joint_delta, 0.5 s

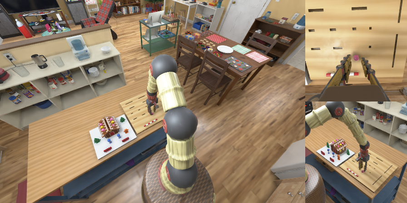R joints 23 31 30 93 0 26 -19, 542 -213 926, -1 0 -100, -6 -100 0, 34. Torso joints 364. Base. Camera 42 144 1850, 50 -36 -78, -58 -81 0

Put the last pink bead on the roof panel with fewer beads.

R501516505490504490496490 B500500500
